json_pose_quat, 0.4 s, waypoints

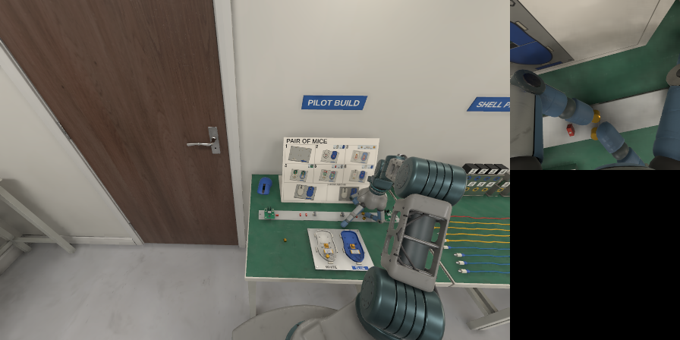R 478 -399 -2, 0 0 -100, -94 -34 0, 12, tips 0 -15 128, 124 0 138, 0 16 127, -124 0 138. Base. Camera 24 150 707, 76 -11 -64, -15 -99 0
{"arm": {"position": [0.478, -0.399, -0.002], "rotation": [0.001, 0.819, -0.574, 0.002], "gripper": 0.012, "thumb": [0.000, -0.015, 0.128], "index": [0.124, 0.000, 0.138], "middle": [0.000, 0.016, 0.127], "ring": [-0.124, 0.000, 0.138]}, "base": [0.000, 0.000, 0.000]}

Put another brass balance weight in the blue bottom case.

{"arm": {"position": [0.478, -0.400, -0.001], "gripper": 0.000, "thumb": [0.000, -0.008, 0.128], "middle": [0.000, 0.009, 0.127]}}
